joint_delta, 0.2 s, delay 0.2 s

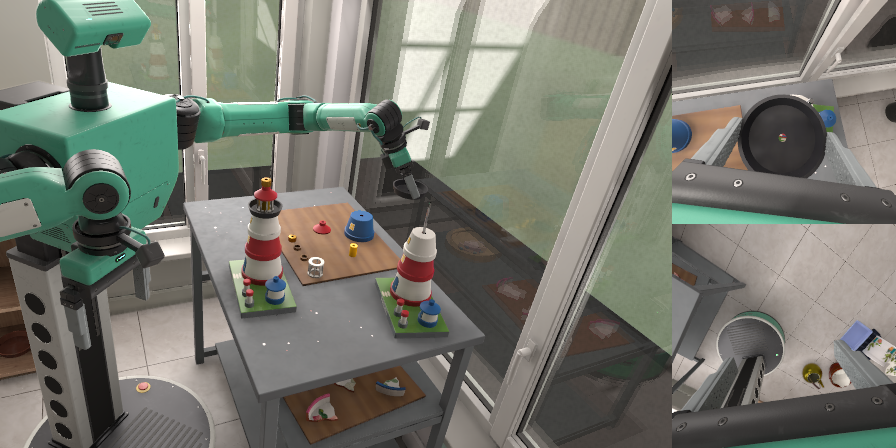R joints 142 73 -119 125 -67 99 -130, 412 -358 427, 0 0 -100, 0 -100 0, 110. L joints 75 64 -59 99 -119 91 55, 659 473 363, 45 22 -87, 45 -90 1, 93. Torso joints 712. Base. Camera 875 -804 945, -27 83 -50, 93 36 11

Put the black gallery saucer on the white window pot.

R501501500502501501501500 L519424490389466484461496 B500500500
